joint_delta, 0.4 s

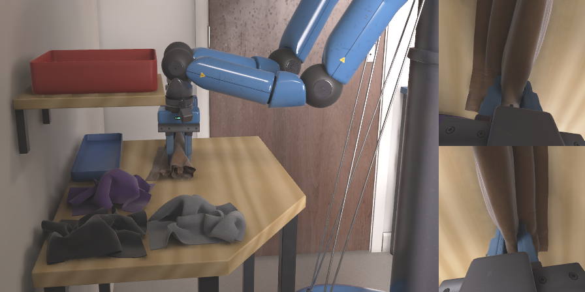R joints -19 24 80 2 -102 -67, 558 -42 28, 2 5 -100, 100 -7 1, 19. L joints -11 23 81 3 -103 -82, 567 107 27, 1 -5 -100, -100 7 -1, 30. Torso joints 681. Base. Camera 638 1354 402, -13 -96 -27, -99 13 0

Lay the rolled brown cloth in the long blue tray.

R498496543493481504491 L500496542500481498491 B500500500
